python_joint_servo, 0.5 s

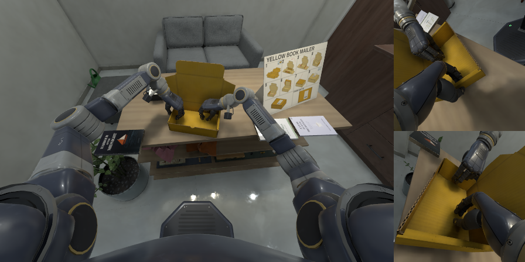R joints 29 52 -59 72 75 -65 -44, 568 -46 21, 7 17 -98, 37 91 18, 9, tips 15 35 126, 24 60 125, 7 60 125, -10 41 66, -21 40 59. L joints 23 77 -77 52 97 -84 -75, 567 122 37, 4 18 -98, 20 96 19, 11, tips 15 -37 122, 23 -63 125, 7 -63 124, -10 -43 57, -22 -41 52. Torso joints 501. Base. Head 0 54. Camera 100 1 553, 58 0 -81, 0 -100 0
right.servo_j([0.502, 0.912, -1.027, 1.253, 1.317, -1.143, -0.774])
right.gripper.move(0.009)
right.move_thumb(0.015, 0.035, 0.126)
right.move_index(0.024, 0.060, 0.125)
right.move_middle(0.007, 0.060, 0.125)
right.move_ring(-0.010, 0.041, 0.066)
right.move_little(-0.021, 0.040, 0.059)
left.servo_j([0.405, 1.336, -1.352, 0.910, 1.691, -1.474, -1.317])
left.gripper.move(0.011)
left.move_thumb(0.015, -0.037, 0.122)
left.move_index(0.023, -0.063, 0.125)
left.move_middle(0.007, -0.063, 0.124)
left.move_ring(-0.010, -0.043, 0.057)
left.move_little(-0.022, -0.041, 0.052)
torso.move(0.501)
base.move(0.000, 0.000, 0.000)
head.move(0.000, 0.951)

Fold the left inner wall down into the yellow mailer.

right.servo_j([0.498, 0.887, -1.035, 1.217, 1.315, -1.125, -0.816])
right.gripper.move(0.032)
right.move_thumb(0.010, 0.012, 0.126)
right.move_index(0.023, 0.059, 0.125)
right.move_ring(-0.010, 0.041, 0.065)
right.move_little(-0.021, 0.040, 0.058)
left.servo_j([0.332, 1.373, -1.440, 0.932, 1.563, -1.466, -1.201])
left.gripper.move(0.000)
left.move_thumb(0.018, -0.066, 0.108)
left.move_index(0.021, -0.046, 0.118)
left.move_middle(0.006, -0.048, 0.118)
left.move_ring(-0.010, -0.043, 0.056)
left.move_little(-0.022, -0.042, 0.051)
torso.move(0.499)
